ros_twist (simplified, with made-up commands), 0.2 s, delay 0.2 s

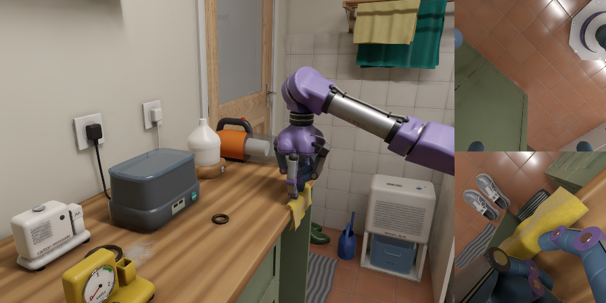R 583 -535 19, 0 0 -100, 100 0 0, 0, tips 0 20 147, 26 1 178, 0 -24 109, -27 0 178. L 444 405 245, 0 0 -100, 0 -100 0, 195, tips 0 110 179, 110 0 179, 0 -110 179, -110 0 179. Camera 389 250 379, 44 -85 -30, -89 -45 -2

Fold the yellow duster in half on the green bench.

right_twist: {linear: {x: 0.000, y: 0.000, z: 0.000}, angular: {x: 0.00, y: 0.00, z: 0.00}}
right_gripper: {position: 0.000}
right_thumb: {thumb_x: 0.000, thumb_y: 0.003, thumb_z: 0.006}
right_index: {index_x: 0.000, index_y: 0.000, index_z: 0.000}
right_middle: {middle_x: 0.000, middle_y: 0.000, middle_z: 0.000}
right_ring: {ring_x: 0.000, ring_y: 0.000, ring_z: 0.000}
left_twist: {linear: {x: 0.000, y: 0.000, z: 0.000}, angular: {x: 0.00, y: 0.00, z: 0.00}}
left_gripper: {position: 0.195}
left_thumb: {thumb_x: 0.000, thumb_y: 0.000, thumb_z: 0.000}
left_index: {index_x: 0.000, index_y: 0.000, index_z: 0.000}
left_middle: {middle_x: 0.000, middle_y: 0.000, middle_z: 0.000}
left_ring: {ring_x: 0.000, ring_y: 0.000, ring_z: 0.000}
